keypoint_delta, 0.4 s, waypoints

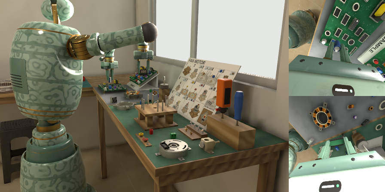R -8 210 1479, 0 100 0, 99 0 16, 43. L -246 295 1717, -1 100 1, 81 0 58, 20. Base. Camera 389, 0 24 97, 100 1 0

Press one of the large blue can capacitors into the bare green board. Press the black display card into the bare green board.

R494503509510499504490499500 L503500502485501487515501513
